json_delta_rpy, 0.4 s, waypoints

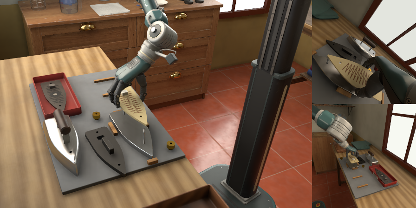R 484 -106 105, 3 0 -100, 98 -18 3, 68, tips 15 5 125, 24 88 125, 7 89 125, -10 42 56, -22 42 51. Base. Camera 946 622 669, -51 -66 -55, -81 59 5

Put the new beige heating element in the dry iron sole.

{"arm": {"position": {"x": 9.4, "y": 39.1, "z": 1.1}, "rotation": {"roll": 0.0, "pitch": -0.1, "yaw": 0.0}, "grip": 0.55, "thumb": {"thumb_x": 0.9, "thumb_y": 24.8, "thumb_z": -2.1}, "index": {"index_x": -0.9, "index_y": -12.4, "index_z": -1.1}, "middle": {"middle_x": -0.2, "middle_y": -12.5, "middle_z": -1.8}, "ring": {"ring_x": 0.2, "ring_y": -0.1, "ring_z": 0.2}, "little": {"little_x": 0.4, "little_y": 0.0, "little_z": -0.1}}, "base": {"forward": -0.2, "left": 0.1, "turn_left": 0.0}}
